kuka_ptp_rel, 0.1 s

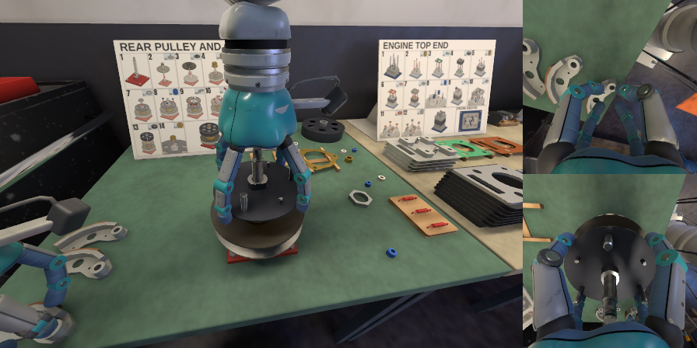R joints 105 28 -106 111 -84 56 141, 345 -39 109, 0 0 -100, -73 68 0, 119, tips 0 -66 123, 66 0 123, 0 66 123, -66 0 123. L joints 101 46 -132 140 -123 44 9, 246 212 45, -2 0 -100, -37 -93 1, 26, tips 0 19 123, 20 0 123, 0 -20 123, -19 0 123. Torso joints 465. Base. Head -9 38. Camera 162 -14 271, 78 -13 -62, -16 -99 0

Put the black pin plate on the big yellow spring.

R: GRIP(126.1)
R: SET_thumb({thumb_x 0.0, thumb_y -5.9, thumb_z -0.2})
R: SET_index({index_x 5.2, index_y 0.0, index_z -0.1})
R: SET_middle({middle_x 0.0, middle_y 3.8, middle_z -0.1})
R: SET_ring({ring_x -3.9, ring_y 0.0, ring_z -0.2})
L: GRIP(26.1)
